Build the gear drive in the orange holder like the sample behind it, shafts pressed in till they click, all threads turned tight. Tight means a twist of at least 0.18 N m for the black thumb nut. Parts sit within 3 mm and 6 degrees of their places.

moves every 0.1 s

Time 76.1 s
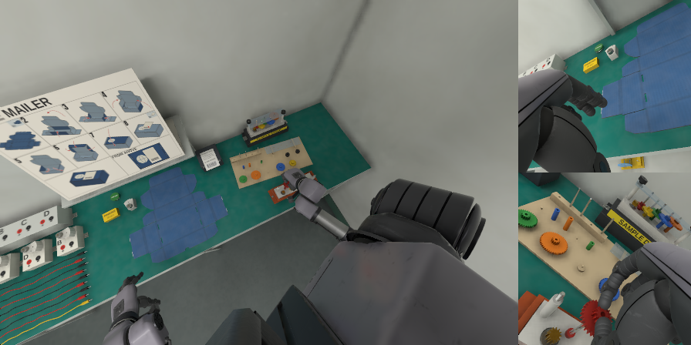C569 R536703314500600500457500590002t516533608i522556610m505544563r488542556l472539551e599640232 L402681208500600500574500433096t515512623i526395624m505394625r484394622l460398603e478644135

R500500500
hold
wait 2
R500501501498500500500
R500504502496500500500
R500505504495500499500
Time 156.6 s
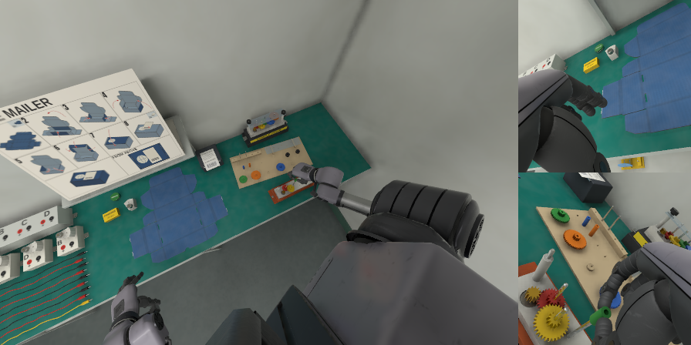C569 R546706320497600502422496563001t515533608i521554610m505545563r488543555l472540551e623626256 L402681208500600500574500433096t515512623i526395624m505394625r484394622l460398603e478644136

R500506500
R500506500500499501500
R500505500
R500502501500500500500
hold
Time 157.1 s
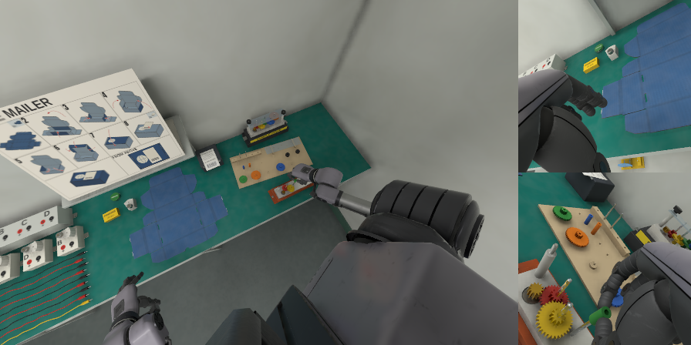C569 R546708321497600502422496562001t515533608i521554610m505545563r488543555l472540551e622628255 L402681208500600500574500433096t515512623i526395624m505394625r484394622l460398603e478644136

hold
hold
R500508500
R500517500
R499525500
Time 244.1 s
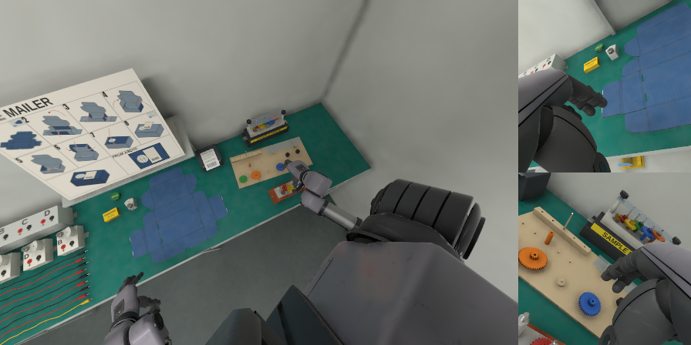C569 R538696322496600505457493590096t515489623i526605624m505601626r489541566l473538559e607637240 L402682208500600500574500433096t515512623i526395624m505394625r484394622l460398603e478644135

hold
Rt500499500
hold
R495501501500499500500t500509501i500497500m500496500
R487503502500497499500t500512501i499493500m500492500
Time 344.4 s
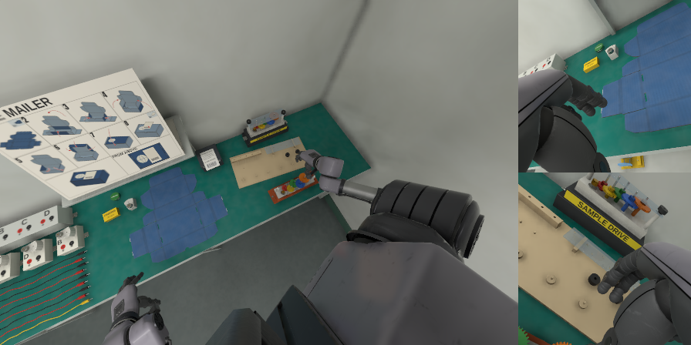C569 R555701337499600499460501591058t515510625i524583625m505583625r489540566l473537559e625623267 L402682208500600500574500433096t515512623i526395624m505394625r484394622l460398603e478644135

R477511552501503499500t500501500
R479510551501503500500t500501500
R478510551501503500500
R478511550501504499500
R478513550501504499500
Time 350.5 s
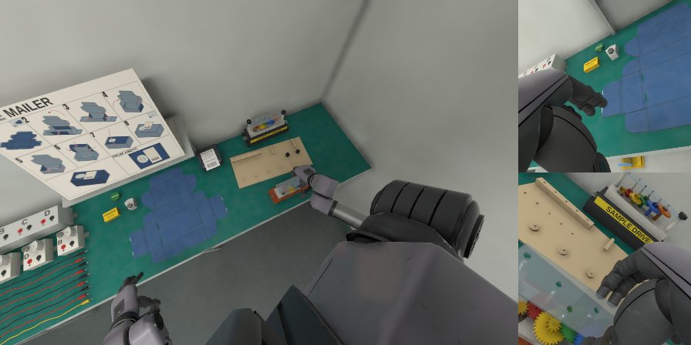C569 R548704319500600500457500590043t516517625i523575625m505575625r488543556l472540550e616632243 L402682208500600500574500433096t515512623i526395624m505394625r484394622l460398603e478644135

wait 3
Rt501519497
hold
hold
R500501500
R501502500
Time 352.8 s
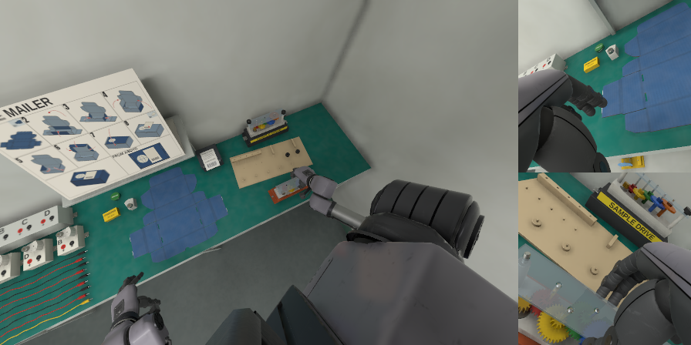C569 R548708319499600499457500590043t515517625i523575625m505575625r488543556l472540550e614633242 L402682208500600500574500433096t515512623i526395624m505394625r484394622l460398603e478644135

R500503500
hold
hold
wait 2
R500501500
Rt501514498i500493499m500493499
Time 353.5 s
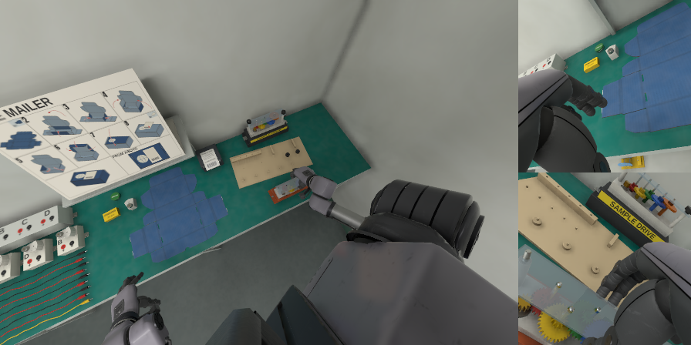C569 R548709318499600499457500590043t515517625i523575625m505575625r488543556l472540550e614633242 L402682208500600500574500433096t515512623i526395624m505394625r484394622l460398603e478644135

Rt500505500i500498500m500498500
Rt500499500i500501500m500501500
hold
Ri500501500
Rt500499500i500501500m500501500
Rt500497500i500503500m500503500
Rt500494500i501506500m500507500r500499503l500499503
Rt500495500m500505500r500498506l501498505
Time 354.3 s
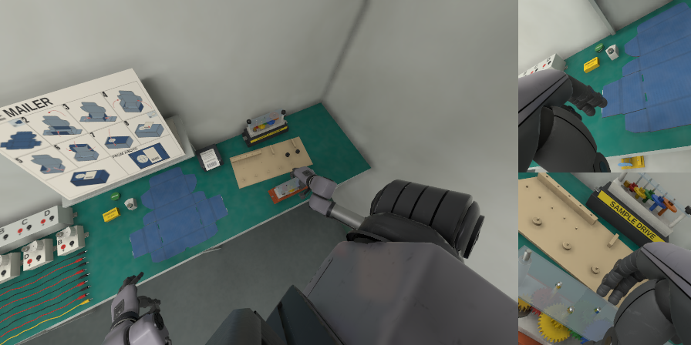C569 R548709318499600499457500590052t514513625i523580625m505580626r488543556l472540551e614633242 L402682208500600500574500433096t515512623i526395624m505394625r484394622l460398603e478644135

Rt500498500r500497507l501497506
Rr500498506l500499505
Rr500499504l500500504
Rr500500503
hold
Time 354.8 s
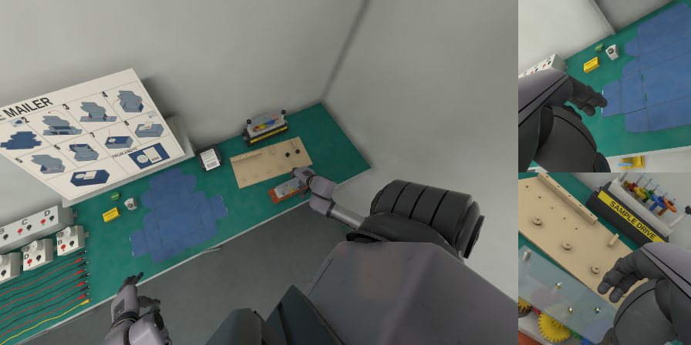C569 R548709318499600499457500590057t514510625i524583625m505583626r489540565l473538559e614633242 L402682208500600500574500433096t515512623i526395624m505394625r484394622l460398603e478644135

hold
R500492500
R500484502t501501500i500498500m500498500
R499479512500502500500t501505500i500495500m500494500
R497480524500505500500t500508500i499492500m500491500
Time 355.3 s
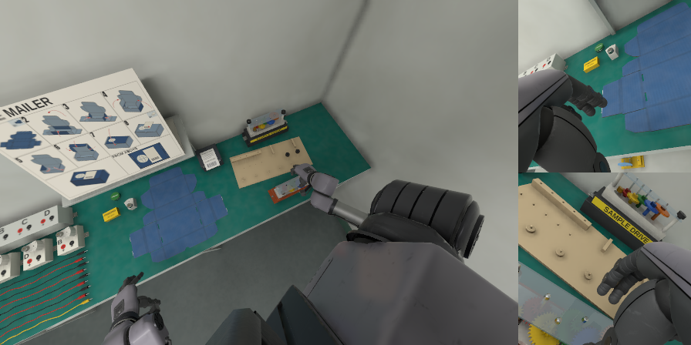C568 R546705318499600499459500591051t515513625i523580625m505579626r489540566l473538559e614634242 L399684205500600500574500433096t515512623i526395624m505394625r484394622l460398603e475646132

R495492538500508499500t500511500i500495500m500494500
R494505547501510499500t500504500i500495500m500494500
R494513551501511500500t500504500i500495500
R494514553501511500500t500501499i500498499m500498499
R494514552500512499500t500509498i500496499m500496498r500500499l500500499
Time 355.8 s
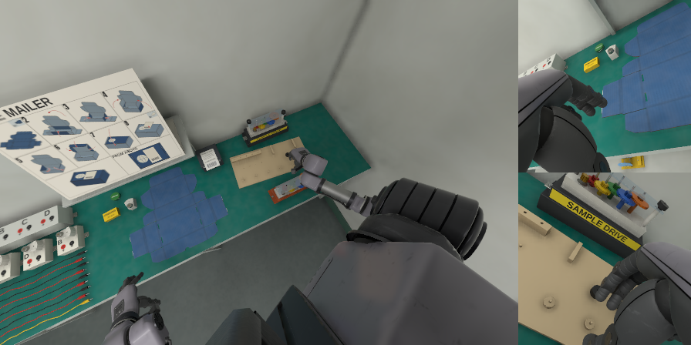C569 R545706346499600500476500597036t515521624i523572625m505571625r489540566l473538559e609638263 L402682208500600500574500433096t515512623i526395624m505394625r484394622l460398603e478644135

R493516551500513499500t500500499i500500501m500499500r500500501l500499501
R493521547501509500500t500504499i500497500m500497499r500500499l500499500
R495525542501504500500t501508498i500495499m500496499r500500497l500500498
R497523531t500499501i500500499m500502501r500500501l500500501
R498517519i500502500m500503501r500500501l500500501
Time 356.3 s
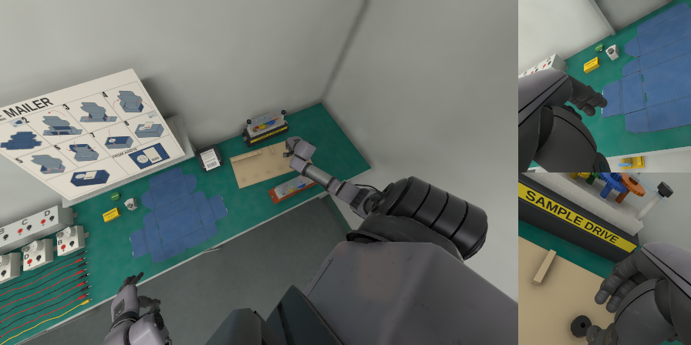C569 R543716367499600500486500599027t515527623i522569624m505569625r489540565l473537559e592645277 L402682208500600500574500433096t515512623i526395624m505394625r484394622l460398603e478644135

R499510508i500503501r500500502
R499504502
R500501500
Rt500499500
R500501500
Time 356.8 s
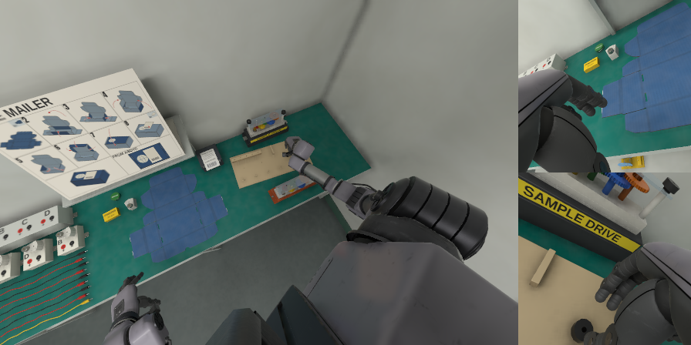C569 R542718368500600500486500599033t515523624i523571625m505571625r489540566l473537560e589645278 L402682208500600500574500433096t515512623i526395624m505394625r484394622l460398603e478644135

R500505500
R500511499
R500516499
R500518499t500502500i500498500m500499500
R499517499t500505500i500495500m500496500
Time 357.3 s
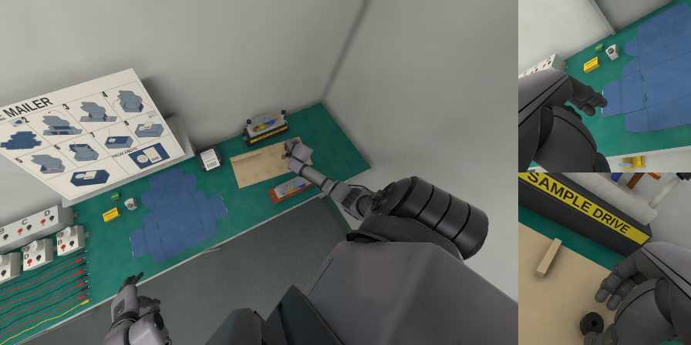C569 R542725368500600500486500599032t515523624i523570625m505571625r489540566l473537560e586647278 L402682208500600500574500433096t515512623i526395624m505394625r484394622l460398603e478644135

R500513499
R500508499t500504500i500495500m500495500
R500503500t500504500i500495500m500495500
Rt500504500i500495500
Rt500504500i500495500m500495500
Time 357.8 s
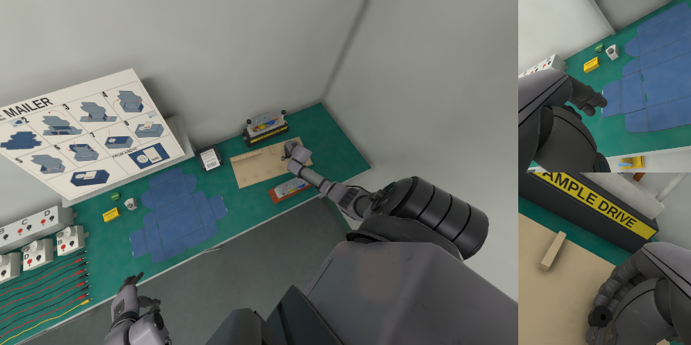C569 R542727367500600500486500599020t515528625i522563626m505564625r489540566l473537560e584647278 L402682208500600500574500433096t515512623i526395624m505394625r484394622l460398603e478644135

Rt500502499i500499499m500499499
Rt501509497i500496498m500497498r500500498l500500499
Rt502516495i500494497m500494497r500500497l500500497
Rt502517495i499492498m500493497
R500498500r500500497
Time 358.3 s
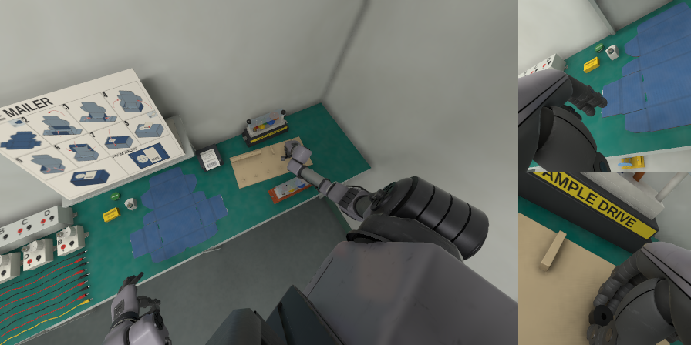C569 R542727367500600500486500599018t515531624i522563625m505564625r489540563l473537557e584647278 L402682208500600500574500433096t515512623i526395624m505394625r484394622l460398603e478644135

R500491500t501515496r500500497l500500498
R499483498500499500500l500500498
R497475490500492500500m500492497r500500497l500500498
R494471479500482500500l500500498
R490470465500471500500
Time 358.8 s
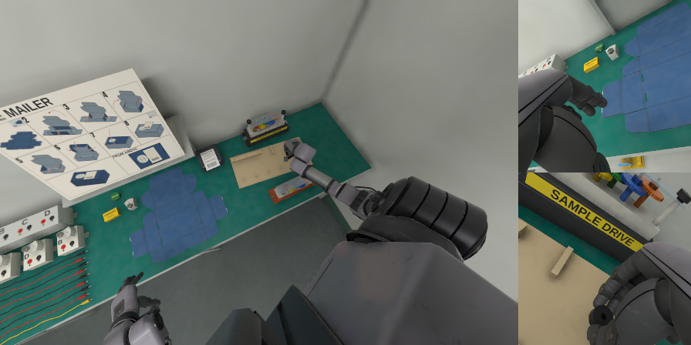C569 R541717362500600500470500595017t515531624i522562625m505563625r489540559l473537554e592645276 L402682208500600500574500433096t515512623i526395624m505394625r484394622l460398603e478644135

R486473456500464500500r500501498l500501498
R484474452500460500500
R484474452499459500500
R484473451499458500500r500501499l500501499
R485474452499459501500
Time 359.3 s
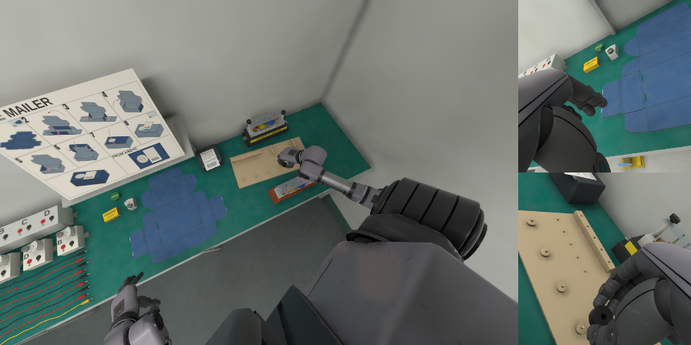C569 R533703338501600501416500554017t515531624i522562625m505563625r488542557l473539552e610636271 L402682208500600500574500433096t515512623i526395624m505394625r484394622l460398603e478644135

R486478456499459501500
R487482459499461501500r500501499l500501499
R486487458499474500500
R485491455
R487496459
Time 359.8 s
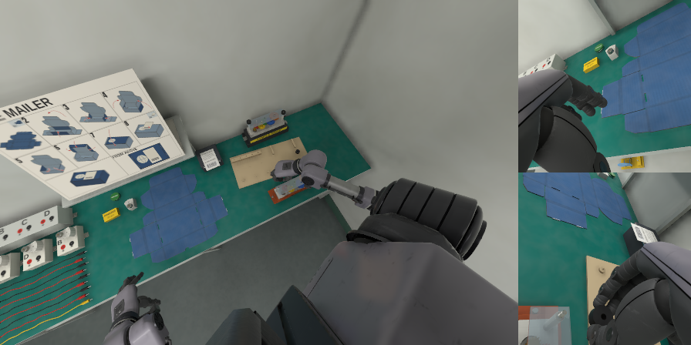C569 R526696315500600501401500513017t515531624i522562625m505563625r488543556l472540551e614634267 L402682208500600500574500433096t515512623i526395624m505394625r484394622l460398603e478644135

R491499473
R496500488
hold
hold
hold
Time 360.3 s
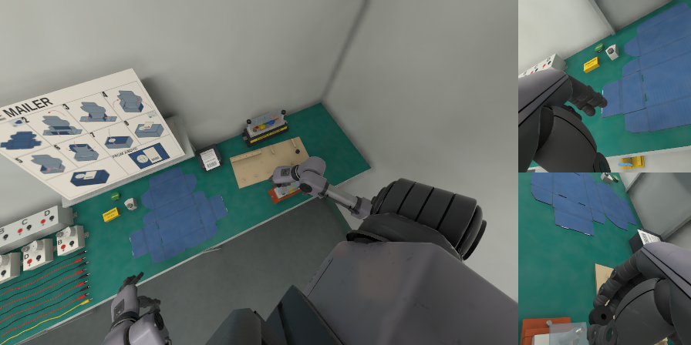C569 R524696310500600500401500513017t515531624i522562625m505563625r488543556l472540551e610637258 L402682208500600500574500433096t515512623i526395624m505394625r484394622l460398603e478644135

hold
hold
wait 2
R501506500499499501500
R502513500499499502500
R502516500
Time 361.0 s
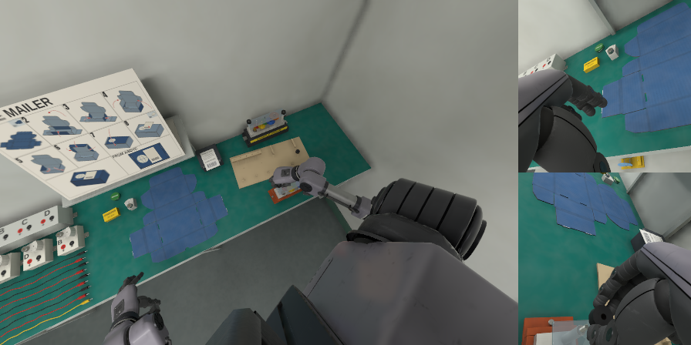C569 R525699310499600499401499512017t515531624i522562625m505563625r488543556l472540551e611637259 L402682208500600500574500433096t515512623i526395624m505394625r484394622l460398603e478644135

R501515499
R500510499
R500504500
hold
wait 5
R500501500
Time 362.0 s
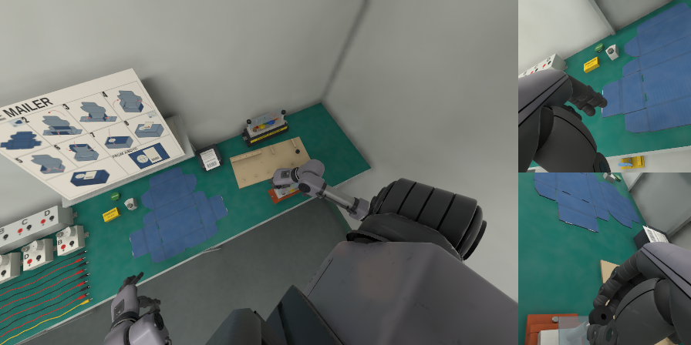C569 R525702310498600499401498512017t515531624i522562625m505563625r488543556l472540551e609638257 L402682208500600500574500433096t515512623i526395624m505394625r484394622l460398603e478644135

R500502500
R500503500
hold
R500502500
R500502500
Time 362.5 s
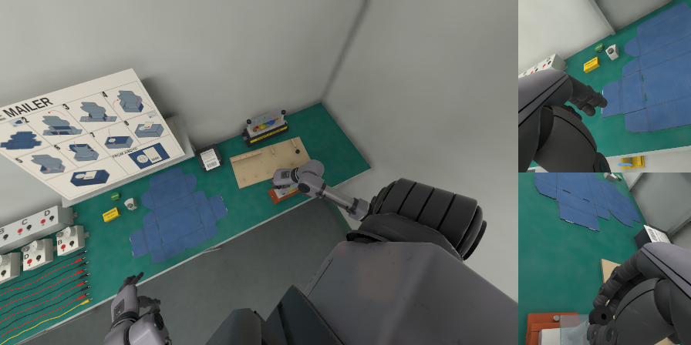C569 R525704310498600499401499512017t515531624i522562625m505563625r488543556l472540551e609639257 L402682208500600500574500433096t515512623i526395624m505394625r484394622l460398603e478644135

R500502500
R500499500
hold
R500499500
Rt501515495m500493498
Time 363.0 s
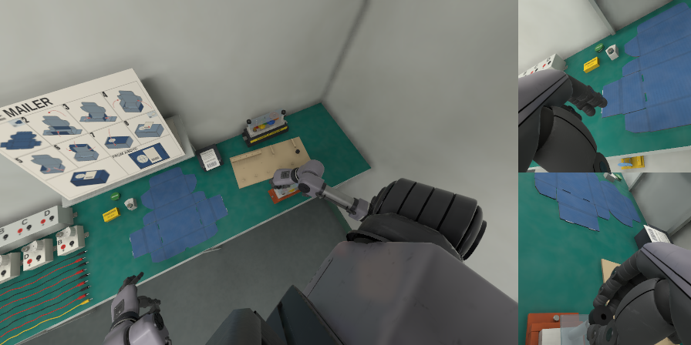C569 R525703310498600499401499512017t515531624i522562625m505563625r488543556l472540551e609639257 L402682208500600500574500433096t515512623i526395624m505394625r484394622l460398603e478644135

hold
hold
hold
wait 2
R500501500
hold
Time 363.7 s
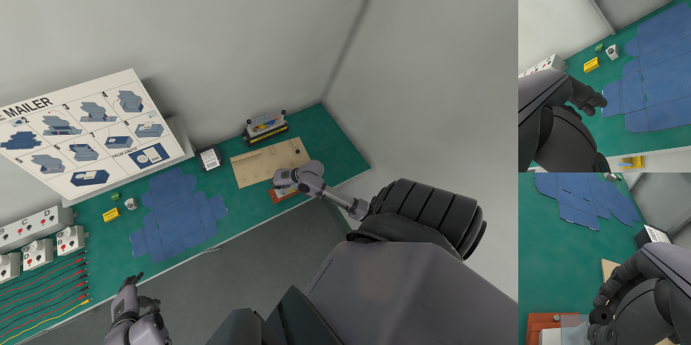C569 R525704310498600499401499512017t515531624i522562625m505564625r488543556l472540551e609639257 L402682208500600500574500433096t515512623i526395624m505394625r484394622l460398603e478644135

hold
hold
R500501500
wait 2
R500501500
hold
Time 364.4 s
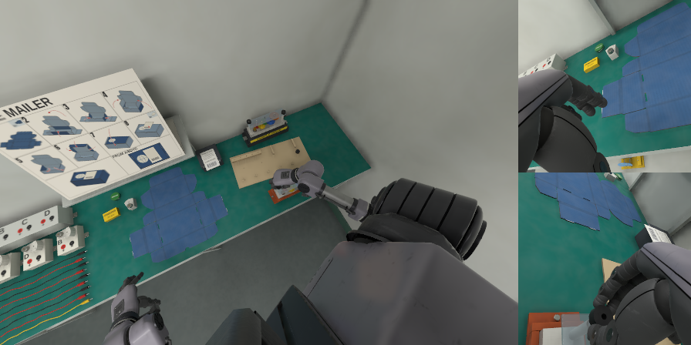C569 R525704310498600499401499512017t515531624i522562625m505564625r488543556l472540551e608639257 L402682208500600500574500433096t515512623i526395624m505394625r484394622l460398603e478644135

R500501500
R500501500
hold
R500502500
hold
hold
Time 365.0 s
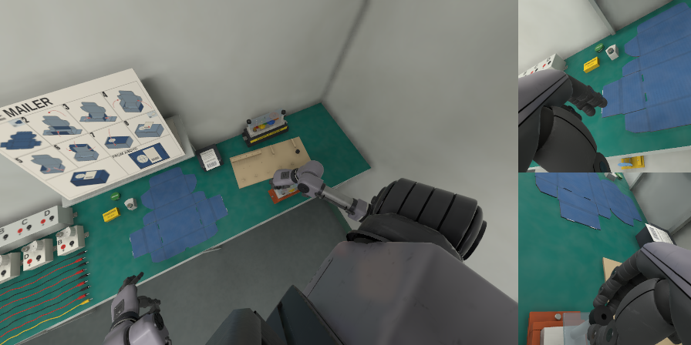C569 R525705310499600499401499512017t515531624i522562625m505564625r488543556l472540551e608639256 L402682208500600500574500433096t515512623i526395624m505394625r484394622l460398603e478644135

hold
hold
R500500500
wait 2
R499499500500505499500
R499499500500513498500
R499500500500525499500
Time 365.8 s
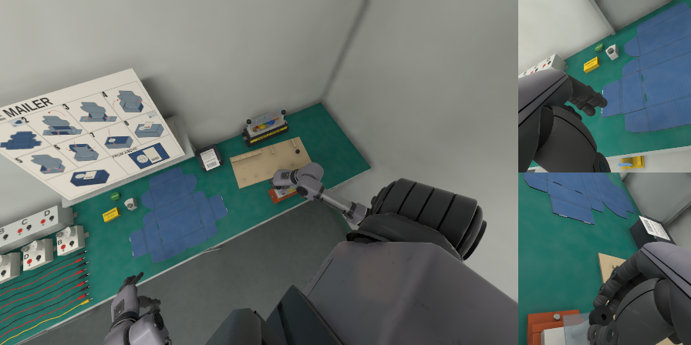C569 R525705310500600499403500524017t514531624i522562625m505564625r488543556l472540551e607640253 L402682208500600500574500433096t515512623i526395624m505394625r484394622l460398603e478644135

R499500501500536499500
R500500501500544499500
R499500501501548499500
R500500501501547499500
R500499500501543499500t501511497i500494498m500494497
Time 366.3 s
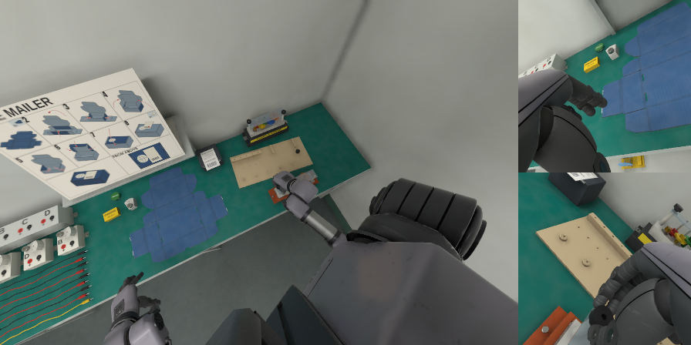C569 R525705310500600499447501585017t514531624i522562625m505564625r488543556l472540551e590643229 L402681208500600500574500433096t515512623i526395624m505394625r484394622l460398603e478644135

R500499501501532500500t501504499i500498499m500498499
R500500501501520500500t500499500i500501500m500501500
R500500501500505499500
R500499501500491499500i500501500m500501500
R501500501500475500500t500499500i500501500m500501500
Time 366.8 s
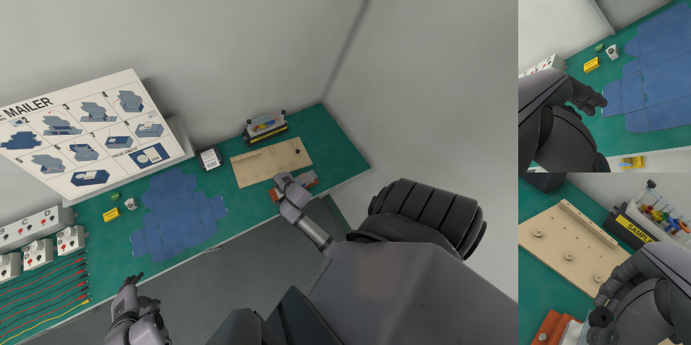C569 R525705310500600500460500591021t514528624i522563625m505565625r488543556l472540551e582644224 L402682208500600500574500433096t515512623i526395624m505394625r484394622l460398603e478644135

R501500500500463500500t500498500i500503500m500503500
R501500500500450500500t500497500
R500499500500441500500
R501499500500437501500t500499500i500502500m500501500r500499502l500499502
R500499499499435501500i500502500r500499505l500499504
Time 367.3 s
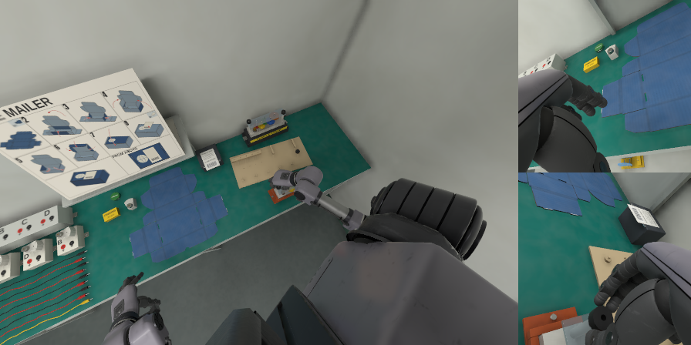C569 R525705310501600501405501532027t514525624i522567625m505568625r488543556l472540551e603641247 L402682208500600500574500433096t515512623i526395624m505394625r484394622l460398603e478644135

R501499499499435501500r500499505l501498505
R500499499499434501500r500499505l500499505
R501499500499435500500r500499505l500499504
R500499500499437500500t501501500i500499500m500498500r500499505l500500503
R500499500498443500500t501505500i500495500m500495500l500500502
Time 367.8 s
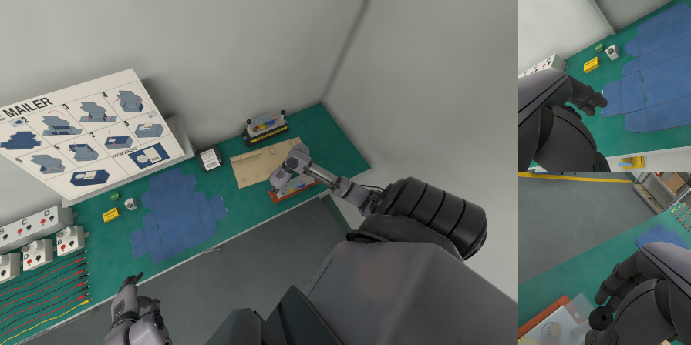C569 R525705310500600501438501422027t515526624i522568625m505567625r489540565l473538559e598643275 L402682208500600500574500433096t515512623i526395624m505394625r484394622l460398603e478644135

R500499500498453500500
R501499500499467500500t500501500i500495500m500495500
R500500499499480500500t500501500i500500499m500499500
R500500500499495499500t500508498i500498499m500497498r500500498l500500499
R500500500500508499500t501514496i500495498m500495497r500500497l500500497
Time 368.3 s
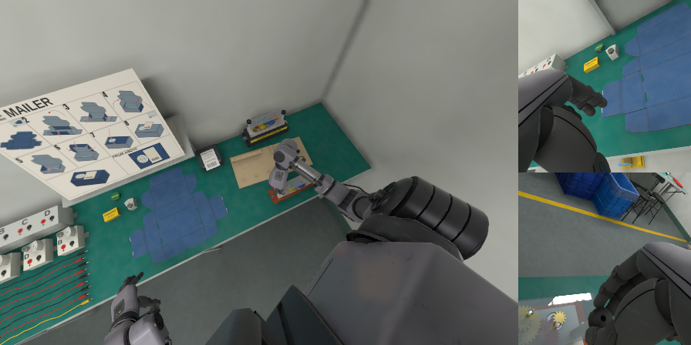C569 R525705310500600500473500404020t516528624i522563624m505563625r489540566l473538559e583648277 L402682208500600500574500433096t515512623i526395624m505394625r484394622l460398603e478644135

R500500500500524500500t500511497i500496499m500496498
R500500499500537500500t500510497i500496499m500494498r500500497
R499500499500550500500r500500497l500500498
R499500500500558500500t502512497i500495499m500493498l500500498
R499500500500562501500t502514496m500492497r500500497l500500498
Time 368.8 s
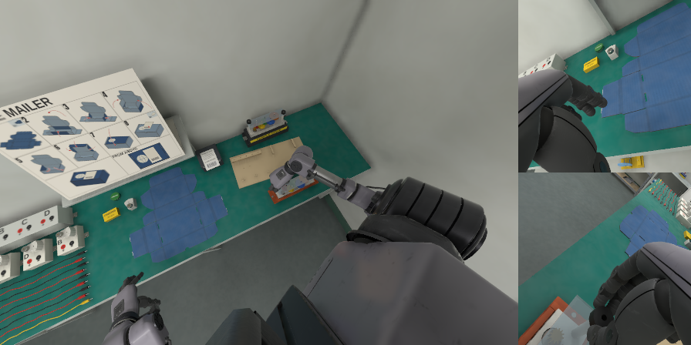C569 R525705310501600500412501453018t515530624i522562625m505563625r489540561l473538555e602641274 L402682208500600500574500433096t515512623i526395624m505394625r484394622l460398603e478644135

R499500501500563501500t502515496i499494499l500501498
R499500500501565501500i499493498m500491497r500501497l500501498
R499500501501564500500l500501498
R500500501501563500500r500501498l500501498
R500500502501562499500
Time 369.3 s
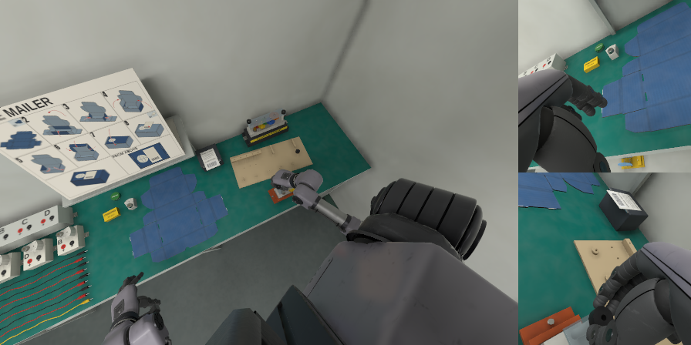C569 R525705310499600498419500559017t515530624i522562625m505563625r488542557l472539552e601642242 L402681208500600500574500433096t515512623i526395624m505394625r484394622l460398603e478644135

R500500501501555499500
R500500501502547499500t501512497i500495499m500494498r500501499l500501499
R501500501502533499500t500504499i500499500m500498499r500501500l500501500
R500500501501520499500t499500500i500501500m500501500r500500501l500500501
R501500501500504499500t500499500r500499501l500499501
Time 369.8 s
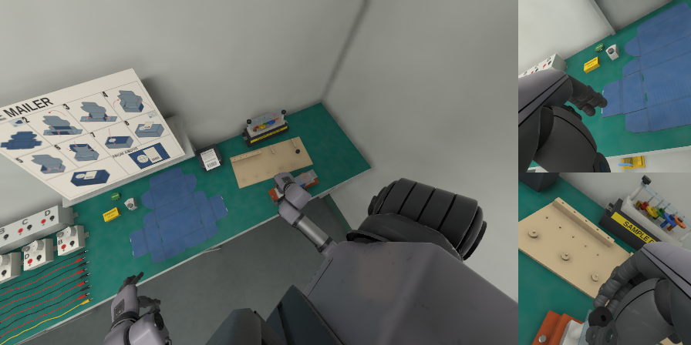C569 R525705310500600500468500595020t515528624i522562625m505564625r488542557l472540552e581644223 L402681208500600500574500433096t515512623i526395624m505394625r484394622l460398603e478644135

R501500501500491499500i500501500m500501500
R501500500500476500500i500501500m500501500
R501500500500463500500t500498500i500504500m500503500
R501500500500449500500i500503500m500503500
R501500500500441500500t499498499
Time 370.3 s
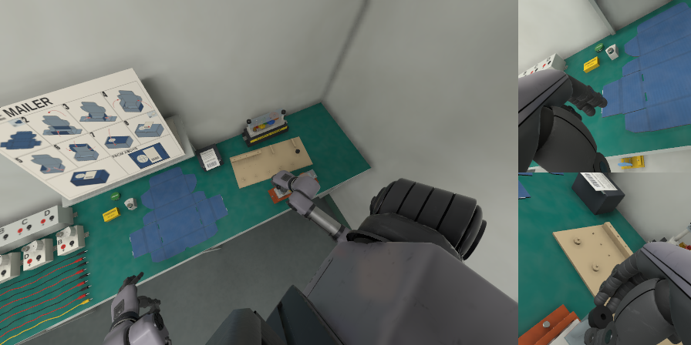C569 R525705310501600500421501562025t516526624i522566625m505567625r488541557l472539552e594643233 L402682208500600500574500433096t515512623i526395624m505394625r484394622l460398603e478644135

R500499499500437501500t499499500i500501500m500502500r500499502l500499502
R500499499499435501500i500502500r500499505l500499504
R500499499499435501500r500499506l500499505
R500498500499435501500r500500506l500499505
R500498500499436501500r500500504
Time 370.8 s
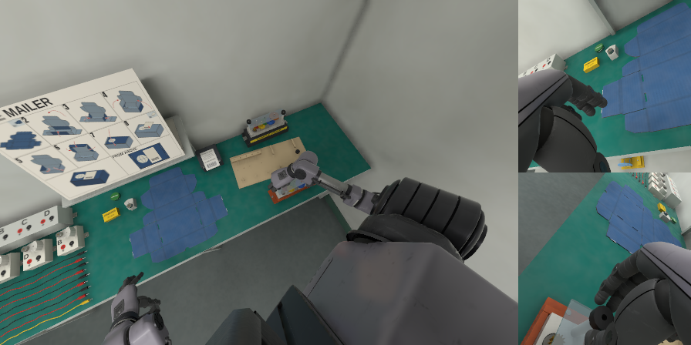C569 R525706310501600501406501466028t515525624i522568625m505568625r489540563l473538557e606640268 L402682208500600500574500433096t515512623i526395624m505394625r484394622l460398603e478644135

R500499500498436500500t500502500m500498500r500500503l500500502
R500499500498443500500t500505500i500496500m500495500l500500501
R500499499498452500500t500505500m500495500
R501499499499467500500t500505500m500495500
R500499499499479500500t500499500i500496500
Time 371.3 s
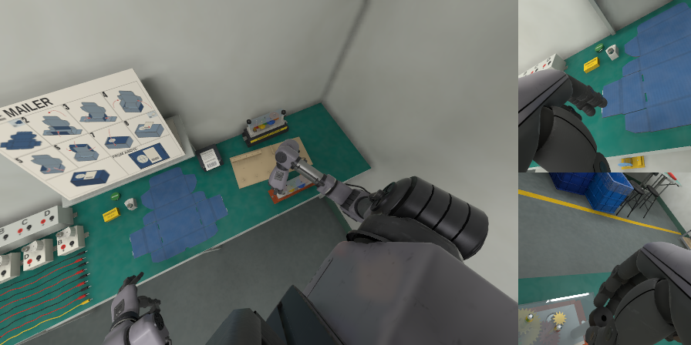C569 R526705310499600500470500405020t516528625i522564625m505563626r489540566l473538559e585647277 L402682208500600500574500433096t515512623i526395624m505394625r484394622l460398603e478644135

R499500500499490500500t500504499i500499500m500498499
Rt500511497i500497499m500496498r500500497l500500498
R500500500500499500500t501518495i500495498m500493497
Rt500517495i500494498m500492497r500500497l500500497
R499499499500501500500t500517495i499493498m500491496r500500497
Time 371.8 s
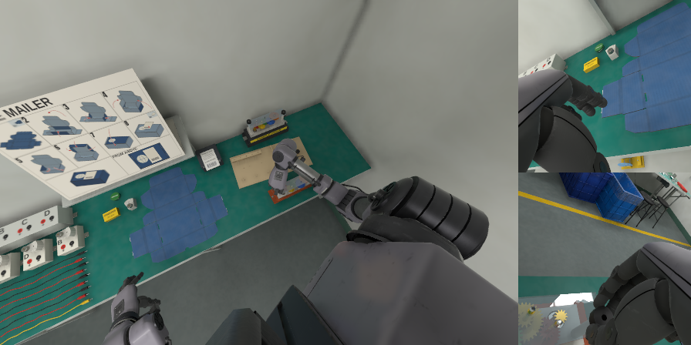C569 R526705310500600500476500403017t516530624i522562625m505563625r489540563l473538557e582648277 L402682208500600500574500433096t515512623i526395624m505394625r484394622l460398603e478644135

R499499499500505500500r500500497l500500498
R499500499500512500500r500500497l500500498
R499500500500524500500r500500497l500500498
R499500500500537500500
R499500500500550500500r500501497l500501498
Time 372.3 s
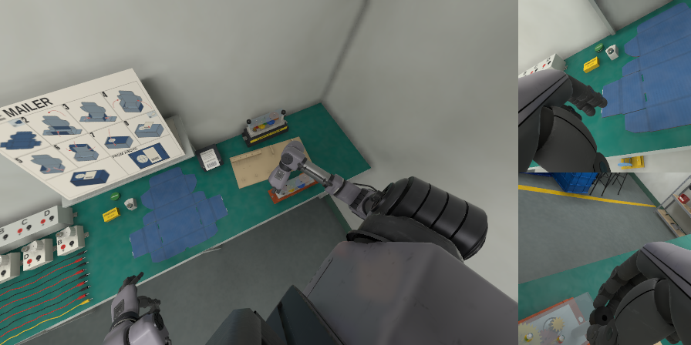C569 R525705310501600500440500420017t515530624i522561624m505563625r489540559l473538554e591645277 L402682208500600500574500433096t515512623i526395624m505394625r484394622l460398603e478644135

R499500500500559500500
R499500500500563500500
R499500500501564501500i500495499r500501499l500501498
R499500501501563501500
R499500501501564500500
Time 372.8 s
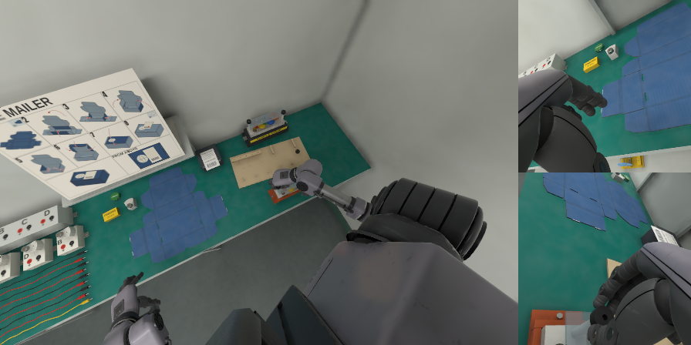C569 R525705310500600499402500518017t514531624i522562625m505564625r488542556l472539551e607640258 L402682208500600500574500433096t515512623i526395624m505394625r484394622l460398603e478644135

R500500501501564500500
R500500501501563499500
R501500501501555499500
R500500502501545498500t502512496i500495498m500492497r500501500l500501500
R501500502501532499500t500504499i500498499m500497499
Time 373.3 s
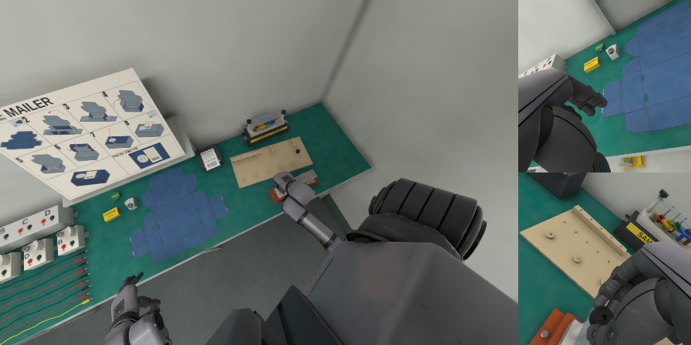C569 R524705310499600499458501591017t515530624i522562625m505563625r488543556l472540551e586644227 L402681208500600500574500433096t515512623i526395624m505394625r484394622l460398603e478644135

R501500501501520499500t499500500i500501500m500501500r500499500l500499500
R502500501501505499500t499500500r500499500l500499500
R501500501501491499500i500502500m500502500
R501500501500475500500t500500499
R501500500500462500500t500498499i500503500m500503500
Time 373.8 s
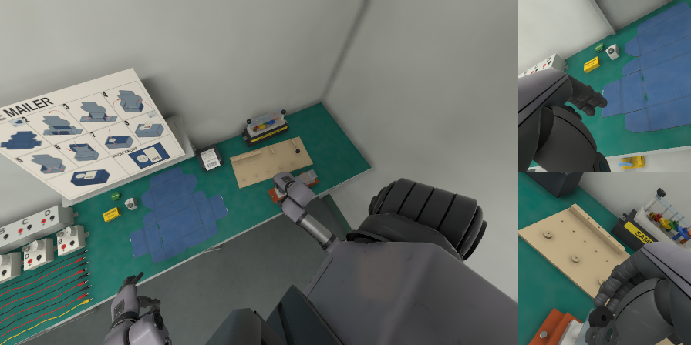C569 R525705310500600500448500585022t515528624i522564625m505565625r488542556l472539551e585644226 L402681208500600500574500433096t515512623i526395624m505394625r484394622l460398603e478644135

R501500500500450500500t499497499i500503500m500503500
R501500500500441500500
R500499499500437500500t500499500i500502500r500499503l500499503
R500498499499434501500r500499505l500499505
R500499499499435501500r500498506l500500506
